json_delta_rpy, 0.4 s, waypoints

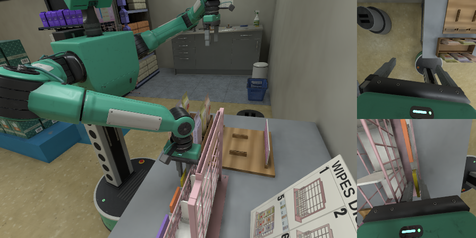R 626 -245 70, 0 0 -100, -98 -18 0, 19. L 496 350 393, 0 0 -100, 0 -100 0, 110. Base. Camera 875 -636 562, -46 72 -51, 87 49 -9

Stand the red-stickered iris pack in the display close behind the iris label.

{"right": {"position": {"x": -12.5, "y": 19.1, "z": 60.1}}, "left": {"position": {"x": 0.0, "y": -0.2, "z": 0.0}}, "base": {"forward": 0.1, "left": 0.0, "turn_left": 0.0}}
